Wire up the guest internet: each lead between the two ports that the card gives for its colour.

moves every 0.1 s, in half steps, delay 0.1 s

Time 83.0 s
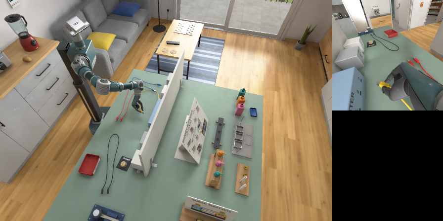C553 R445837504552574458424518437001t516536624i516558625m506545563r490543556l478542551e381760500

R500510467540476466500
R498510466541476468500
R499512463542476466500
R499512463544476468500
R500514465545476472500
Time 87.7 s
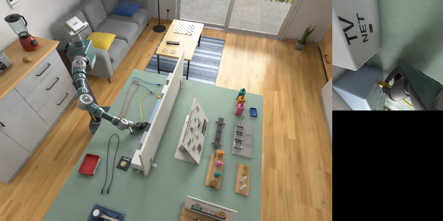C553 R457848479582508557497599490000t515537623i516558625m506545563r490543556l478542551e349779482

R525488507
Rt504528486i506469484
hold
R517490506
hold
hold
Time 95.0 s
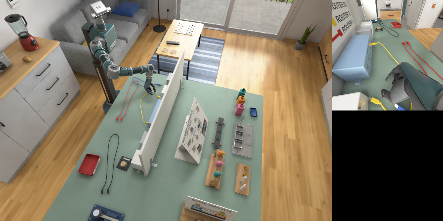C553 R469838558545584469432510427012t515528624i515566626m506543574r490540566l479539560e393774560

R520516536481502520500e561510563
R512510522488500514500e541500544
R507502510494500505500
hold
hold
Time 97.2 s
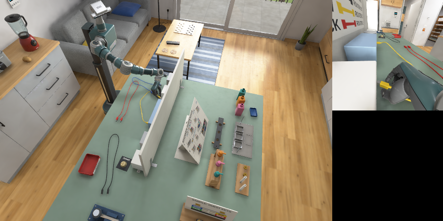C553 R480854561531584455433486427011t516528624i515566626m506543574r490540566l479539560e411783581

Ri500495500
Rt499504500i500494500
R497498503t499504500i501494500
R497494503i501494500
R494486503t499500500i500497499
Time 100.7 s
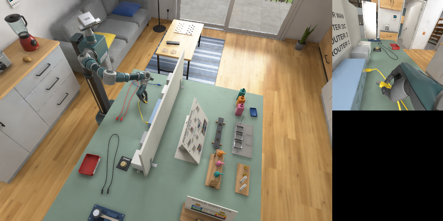C553 R452827520529584455433485428002t517534624i516557625m507545563r490543556l478542551e391759526

B500440500
B500441500
B500442500
B500444500
B500446500
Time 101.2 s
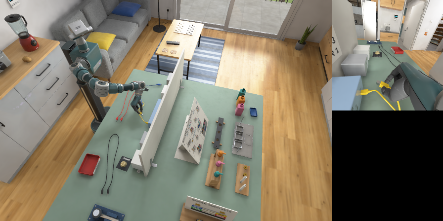C553 R443827491529585455433485428002t517534624i516557626m507545563r490543556l478542551e382759497

B500448500
B500451500
B500455500
B499460500
B499464500
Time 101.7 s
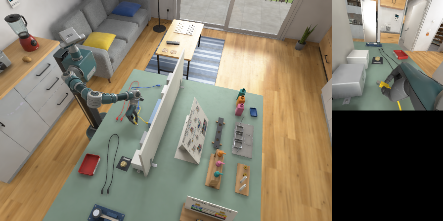C553 R436827466529585455433485428002t517534624i516557626m507545563r490543556l478542551e375759472

B500469500
B500475499
B500481500
B500486500
B500492500
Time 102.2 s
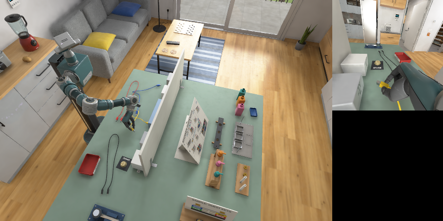C553 R432827453529585455433485428002t517534624i516557626m507545563r490543556l478542551e370759458

hold
hold
hold
hold
hold
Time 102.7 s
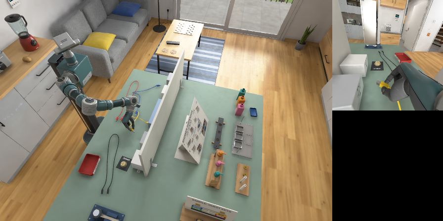C553 R431827453529584455433485428002t517534624i516557626m507545563r490543556l478542551e369759456

hold
R499500501504498496500
R499502501509496492500
R499506496518494484500
R499512490525492477500
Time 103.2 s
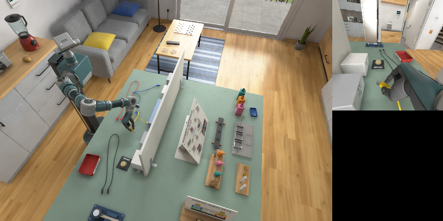C553 R432828452535585461434494425002t517534624i516557626m507545563r490543556l478542551e366759453

R498516486534488472500
R499520484539486469500
R501520486545486469500t500511496i502489496
R502522487546486471500t500514495i502486495
R502522487546486471500t501516494i503484494
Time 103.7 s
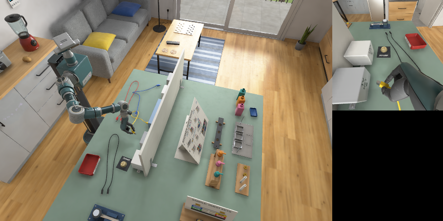C553 R433832449557582492444532424002t517534624i516557625m507545563r490543556l478542551e352761441

R501524486548486472500t501518493i503482492
R502522485548484475500t502520492i504480491
R502524485549484476500t502522491i504478490
R503524486549484479500
R503526486552486482500
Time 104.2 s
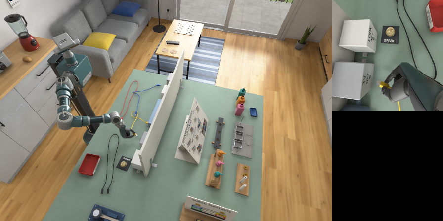C553 R434838447572562531464572440001t516535624i517556625m507545563r490543556l478542551e333767432

R505526485553486484500
R505526485553486484500
R505526485553486486500
R506526489551486488500
R506522492548486491500t504520493i502480491
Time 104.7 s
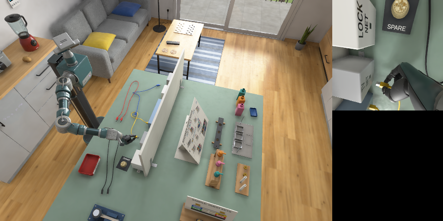C553 R436843444573531561480595476001t515535623i518557625m507545563r490543556l478542551e327776432

R506518495541488492500t504522492i502478490
R503512497530490494500t504519493i502481492
R500508500519494496500t504521492i503479491
R499502501t503515495i502486495
R498500504503500500500t503509497i501491497
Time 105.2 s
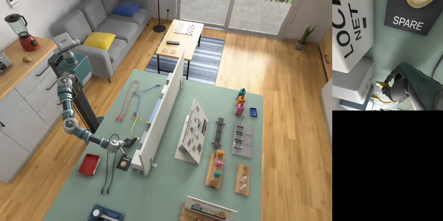C553 R437846442569508572486599502001t516535624i519557626m507545562r490543556l478542551e333788436

Ri499490496
Ri501490496
hold
hold
R504500502497498500500
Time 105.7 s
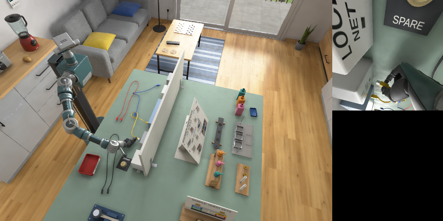C553 R437846442569508572486599503002t517534624i516557625m507545562r490543556l478542551e333788436

R508504500494498500500
R516506499494496500500
R517506498494496500500
R516504499494498500500
R508502500
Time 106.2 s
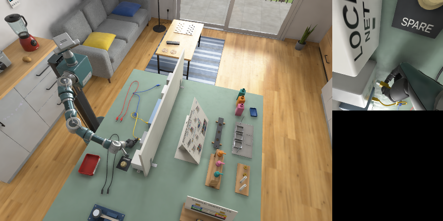C553 R441848442567510574486599498002t517534624i516557625m507545562r490543556l478542551e338789438

hold
R499496501
hold
hold
hold
R500498503495498491500
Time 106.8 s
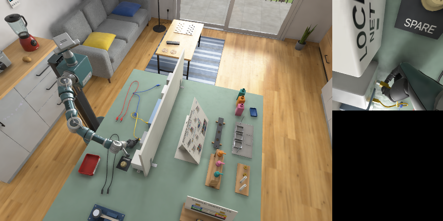C553 R442848441567511573486599497002t517534624i516557625m507545562r490543556l478542551e339789438

R499498501489496485500
R499498501487496482500
R499498501487496482500
R500498503492498488500
hold
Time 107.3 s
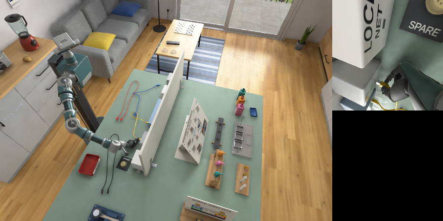C553 R442848441566510574499599488002t517534624i516557625m507545562r490543556l478542551e336789437

hold
R497498503
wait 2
R500498503
R501500501
R506500500t500510497
R507498499
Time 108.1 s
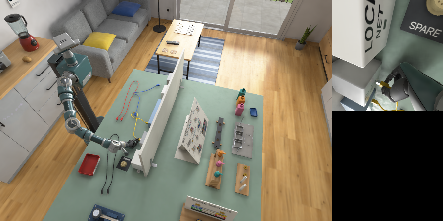C553 R442848441566509574499599488002t517534624i516557625m507545562r490543556l478542551e336790437

R510498499
R511498498
R510498499
R510496499t502511497i501489496
Rt504513496i502486495
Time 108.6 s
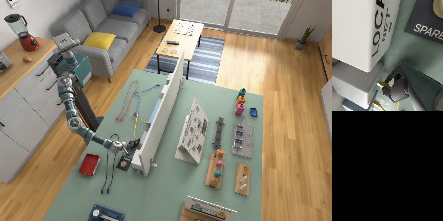C553 R444849440566509574499599488002t515534624i516557625m507545562r490543556l478542551e339791439

Rt504516495i503484494
Rt504518494i503482493
Rt505520493i504479492
Rt505522491i504477490
hold
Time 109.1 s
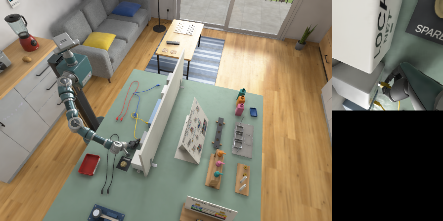C553 R445849440566509574499599488001t515535624i516557625m507545562r490543556l478542551e340791439

Rt505525489i505474487
R507494502t505529487i505469484
R511492503t505529486i505468483
R515488505t506530486i506469483
R520486506
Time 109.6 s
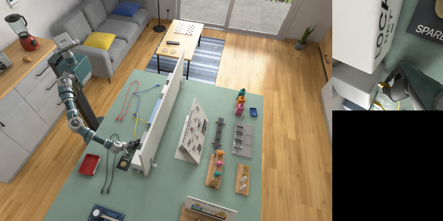C553 R445848440566510574499599488000t515536623i516557626m507545562r490543556l478542551e341791440

R521486508
R520486506
R517486506
hold
Rt507528487
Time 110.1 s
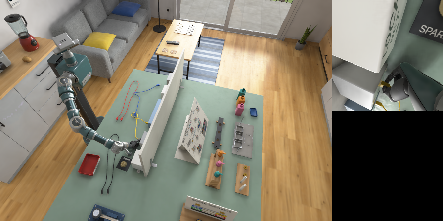C553 R447848439566510575498599488000t515537623i516558626m507545562r490543556l478542551e343790441

hold
hold
R505494506t503515495i503483494
R497496503t499500500i500499500
R497498503t500499500i500501500
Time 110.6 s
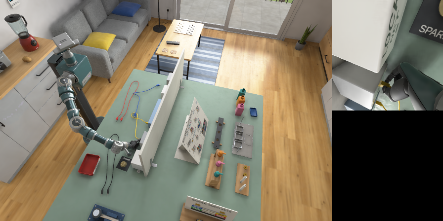C553 R447848439566510574499599488001t515536623i516559626m507545562r490543556l478542551e342791440

Rt500499500i500502500
R497496503t501499499i500502499
R490494498t500498500i499502500
R482492489t500493500i499507499m500499504r500499504l500499503
R477488484t500494501e488490492
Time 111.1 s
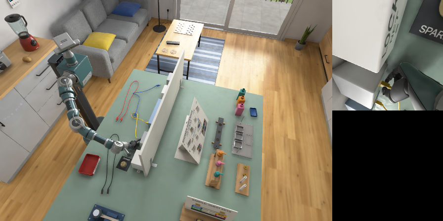C553 R446847439566509574499599488005t515533623i515562626m507545563r490543556l478542551e342790440

R468482480499502499500i500503500m500499508r501497504l501498506e474482483
R462474483494506500500m500500505r500499505l500499504e460478474
R458470490489514502500r500499505l500500503
R459470500483522505500m500500502r500500504l500500502
R460476513476532509500m500500502
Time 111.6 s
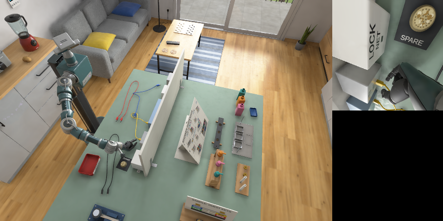C553 R438843434571514569497599483012t515528624i515567626m507543570r490540564l478540557e331785434

R465480524470538512500r500500502l501500501
R471482530470540512500m499500502l501500501e462438486
R475484529473538512500m499500502
R473486527474538516500
R473486527474542519500l500499501
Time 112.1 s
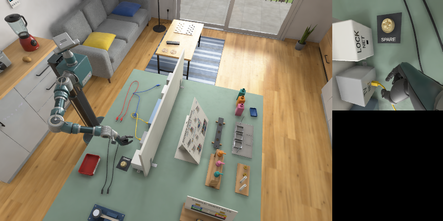C553 R430839438586535538479591463012t515528624i515567626m506543573r490540566l479540559e318771429

R473484527471544522500
R475484529472546523500
R475484529475546526500
R476484527478546529500
R476486527480546532500
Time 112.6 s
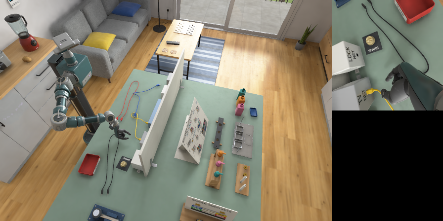C553 R423836443581558491444572459012t515528624i515567626m506543573r490540566l479539560e328766431

R478486529483546535500
R478486529484544536500
R478488529489544538500
R476488527491544538500
R478488526494544538500
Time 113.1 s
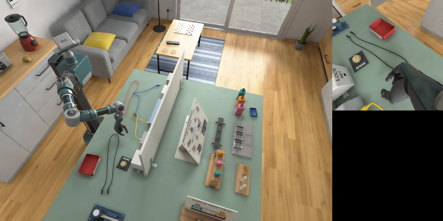C553 R417834448554574459416548476012t515528624i515567626m506543573r490540566l479539560e344764437

R481488526497542538500
R479488525500542538500
R479488525504540537500
R481488520506538533500
R485490516506532527500
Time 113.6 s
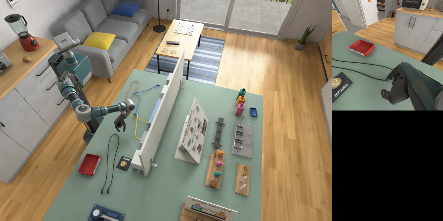C553 R410831453506585448402515512012t515528624i515567626m506543573r490540566l479539560e362766448

R488494511504522519500
R494496508501512510500
R496496504
hold
Re518444522
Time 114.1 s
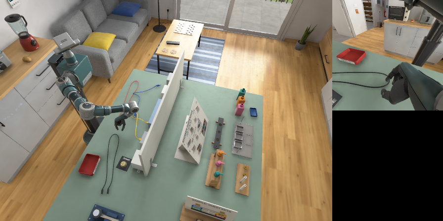C553 R408830455493586449403506523012t515528624i515567626m506543573r490540566l479539560e365764451

hold
hold
hold
hold
hold
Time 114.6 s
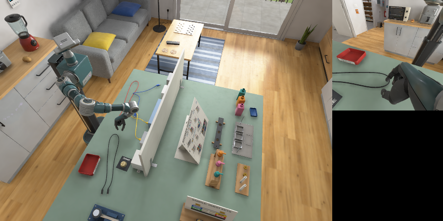C553 R408830455493586449403506523012t515528624i515567626m506543574r490540566l479539560e367757454

R498498504 B500501500
B500506500
B500517501
B500530501
R501498510500500500500 B501543501
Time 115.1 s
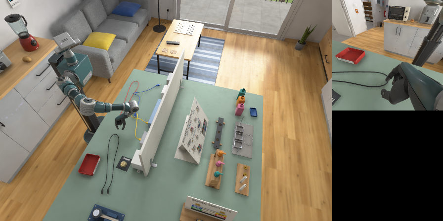C553 R409830458493586449403506523012t515528624i515567626m506543574r490540566l479539560e368757456

B501553501
B501561502
B501566502
R496498498 B501569502
B501569501
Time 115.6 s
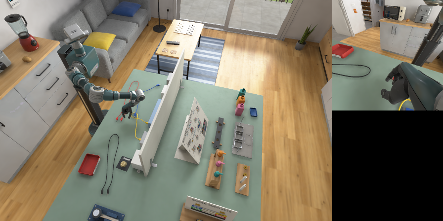C553 R419830487493586449403506522012t515528624i515567626m506543574r490540566l479539560e377757482

B500568501
B501564501
B501557502
B501548502
B500538501
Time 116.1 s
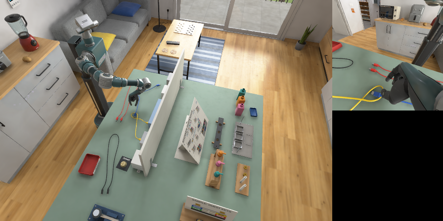C553 R429830519493586449403506522012t515528624i515567626m506543574r490540566l479539560e387757514

B500527500
B500514500
hold
hold
hold
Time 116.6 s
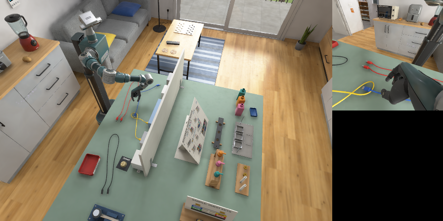C553 R432830528494586449403506522012t515528624i515567626m506543574r490540566l479539560e391757526

hold
hold
hold
hold
hold
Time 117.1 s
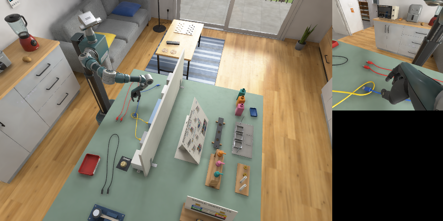C553 R432830528494586449403506522012t515528624i515567626m506543574r490540566l479539560e391757526

hold
R497506494
R495514483499498501500
R491530464500498503500
R491540452501496504500
R488548443500496506500
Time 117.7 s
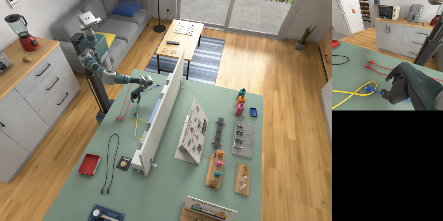C553 R431834522493586449402504521012t515528624i515567626m506543574r490540566l479539560e390760524

R488550440498496504500
R489550447498496504500
R492546459500496503500
R495540477
R496536493
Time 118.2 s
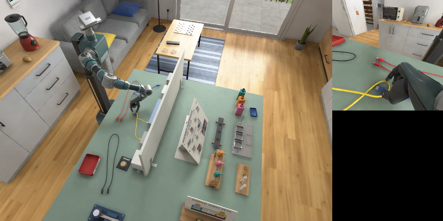C553 R429846510491586449402501518012t515528624i515567626m506543574r490540566l479539560e389766524

R498530504
R498524507
R500514506
R498510504
hold
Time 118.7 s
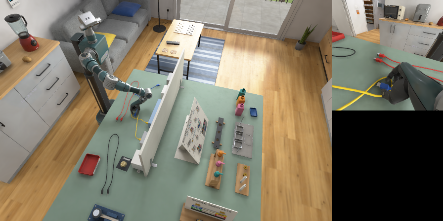C553 R429853509491586449402500517012t515528624i515567626m506543574r490540566l479539560e390771525

hold
hold
R501500504496502501500t499502500i500496499
R503502506491502503500t499504500i500493499
Ri500494500
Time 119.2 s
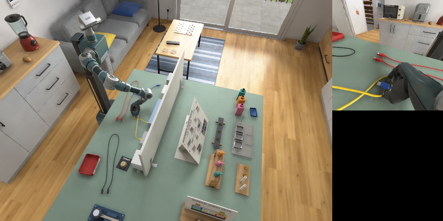C553 R429854509490584447402500518009t516529624i515563625m506543574r490540566l479539560e392772527

R500500506497500500500t499504500i500496500
R497496503t499504500i500496500
R497490503t499504500i501495500m500500501
R498476504t499501500i500499500
R500462508t501511497i502489497m500500499r500500498l500501499
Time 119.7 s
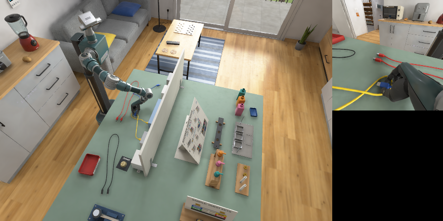C553 R429853509490584446402500518004t515532625i516559626m506543574r490540566l479539560e392772527

R504450513499494501500t502521493i504480492m500500497r500500497l501500497
R511448517499486501500t503526490i505475489l501500497
R518454522497476500500t502525490m500500497r500500497l501501497
R524464526496466498500m500500497r500500497l501500497
R530476527494458500500m500500497r500500497l500500498
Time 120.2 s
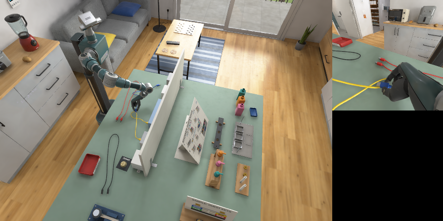C553 R432842513497583444400500507001t515534624i516558626m506543571r490540563l479540556e391765526

R536484527494452500500m500500497r500500497l500500498
R536492527494450500500e513476518
R536494527494448500500m500500497r500501497l500501498
R537496528493448498500
R539498527494448497500m500500497l500501498
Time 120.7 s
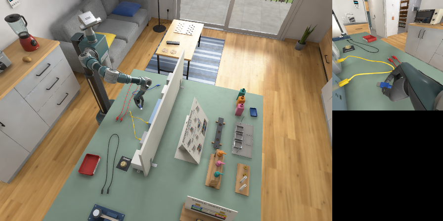C553 R442839519521580444407500464001t515534624i516558626m506544567r490540558l479540553e394758529

R537500525494448497500m500500497r500501499
R537500525494448497500e497500497
R537504525494448497500m500501498r499501499l500501499e490506490
R536506524497448497500e484516480
R535510523496450496500e478524474
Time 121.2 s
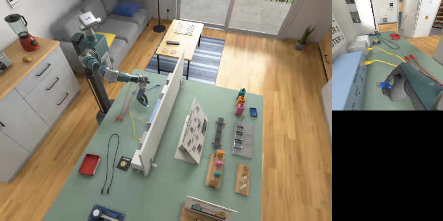C553 R455840526549577459436500423002t515534624i516558626m506545563r490542557l478542551e394757529

R532516520497450494500r500502499e476532471
R530520518497454494500e481526477
R526516517497460494500
R518512513497472497500
R510510510499480499500
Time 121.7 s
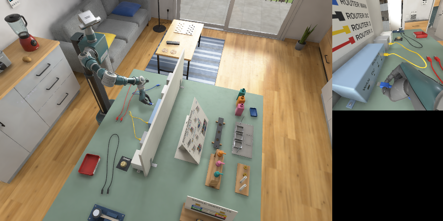C553 R462844531563574478467500405002t515534624i516558626m506545563r490543556l478542551e390762524

hold
hold
hold
hold
R506502503500502497500
R513506502500506497500
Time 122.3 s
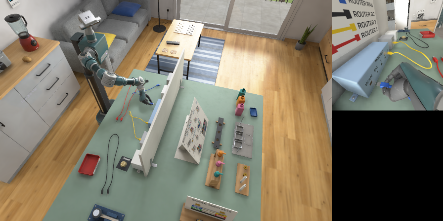C553 R464845531565574480471500404002t515534624i516558626m506545563r490543556l478542551e390762524

R518510502500510497500
R523510501499512496500
R518508499
R511504500
hold
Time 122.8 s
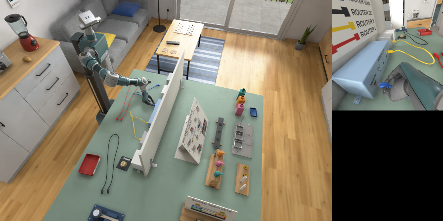C553 R468847531565572476465500406002t515534624i516558626m506545563r490543556l478542551e393766528

R500498503
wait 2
R500498500
R500496497
R503496494
R507496496
